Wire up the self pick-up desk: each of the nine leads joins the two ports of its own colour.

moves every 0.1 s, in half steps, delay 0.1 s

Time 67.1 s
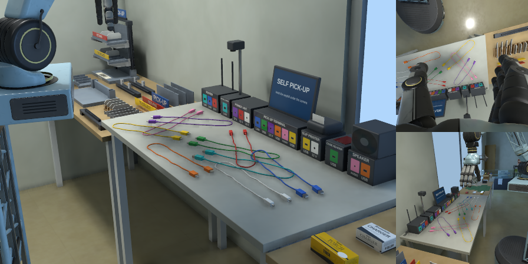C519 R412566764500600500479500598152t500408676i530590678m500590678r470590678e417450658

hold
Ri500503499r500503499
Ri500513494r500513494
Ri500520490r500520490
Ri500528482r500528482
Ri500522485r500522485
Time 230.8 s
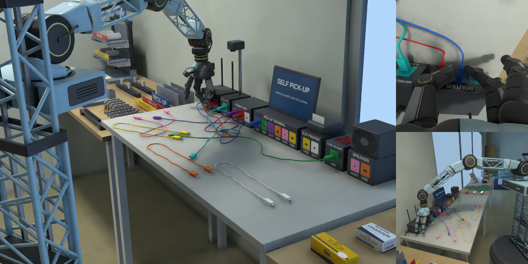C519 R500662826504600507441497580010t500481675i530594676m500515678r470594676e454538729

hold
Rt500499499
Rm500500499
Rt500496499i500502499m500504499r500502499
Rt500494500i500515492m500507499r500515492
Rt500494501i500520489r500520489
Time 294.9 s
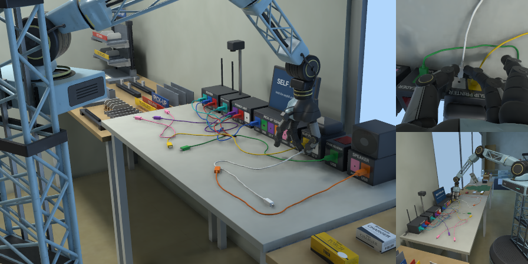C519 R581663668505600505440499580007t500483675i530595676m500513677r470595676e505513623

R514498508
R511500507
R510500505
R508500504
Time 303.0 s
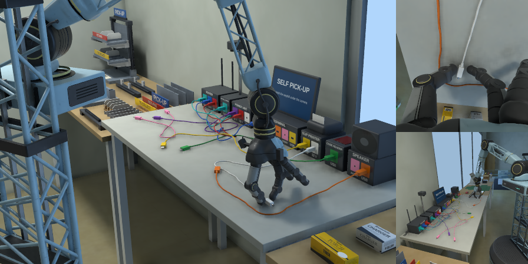C519 R541670596503600495580500559020t500477676i530625657m500521678r470625657e494495607

Rm500495500
Rt500505500m500495500
Rt500505500m500495500
Rt500501500m500499500
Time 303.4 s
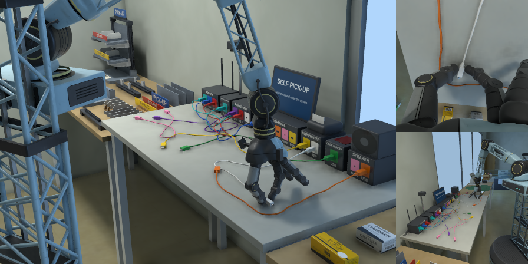C519 R541670596503600495580500559011t500481676i530625657m500515678r470625657e494495607

Rt500506497i500498501m500490495r500498502
Rt500512495i500495505m500481491r500494505
Rt500517492i500493506m500475487r500491508
Ri500492506m500477489r500492507
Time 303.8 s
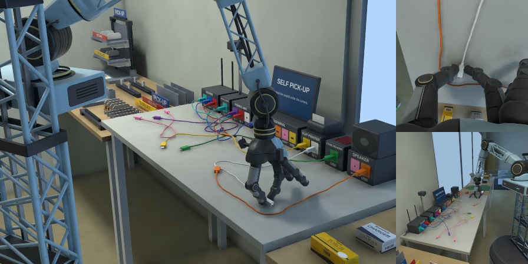C519 R541670596503600495580500559008t500482675i530622660m500513677r470621660e494495607

R501498502t500517493i500492506r500492506
R501488502i500492506m500477489r500492506
R500478500i500492505r500494505
R500468500i500492505
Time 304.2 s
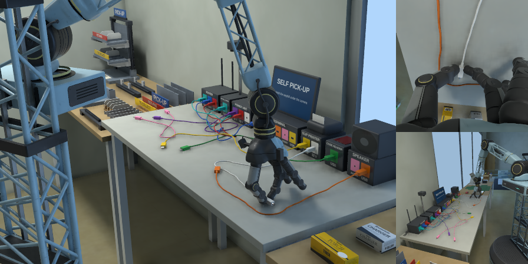C519 R541669596504600495580500560007t500483675i530612667m500513677r470609669e493493607

R500458500i500492505r500499500
R500452500i500492505r500497501
R500454500i500492505r500495503
R500460500i500495503r500493504
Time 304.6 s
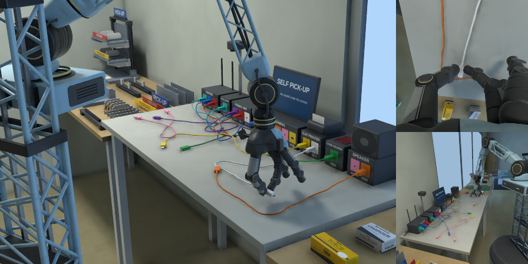C519 R541661596504600495580500560007t500483675i530602673m500513677r470606671e489486607

R500476500r500493504
hold
hold
hold
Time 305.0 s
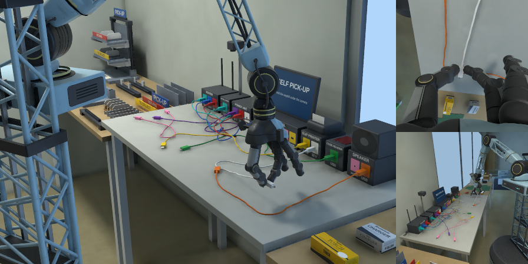C519 R541657596504600495580500560007t500483675i530599675m500513677r470599675e487484607

hold
R495470521500496500500
R493442545500490500500
R488420575499484498500
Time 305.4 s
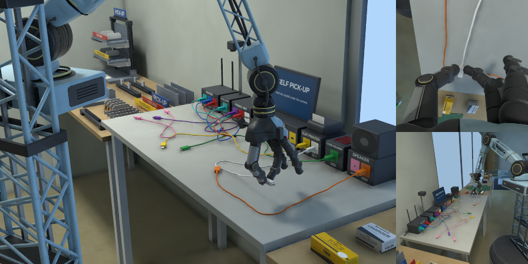C519 R541651600504600495579499562007t500483675i530599675m500513677r470599675e484480610

R483418592502478499500
R484418600502474499500
R483418603502472499500
R482422605502470499500
